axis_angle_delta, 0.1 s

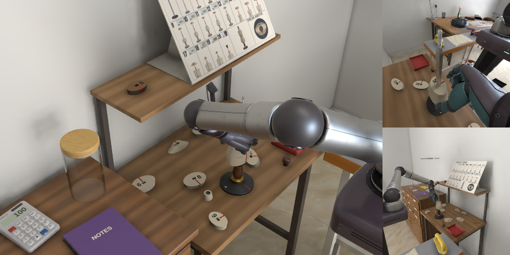R 494 60 188, 30 -39 -87, -80 -60 0, 51, tips 15 2 125, 15 92 125, 6 44 69, -10 41 61, -21 40 56. Base. Camera -146 976 1070, 54 -59 -60, -74 -67 0

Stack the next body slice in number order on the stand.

position: -1.3 2.0 -0.4; rotation: 0.05 0.08 1.00 10.9; gripper: 5.1; thumb: 0.0 0.0 0.0; index: 0.0 0.0 0.0; middle: 0.0 0.0 0.4; ring: 0.0 0.0 0.3; little: 0.1 0.0 0.2
base: 0.0 0.0 0.0
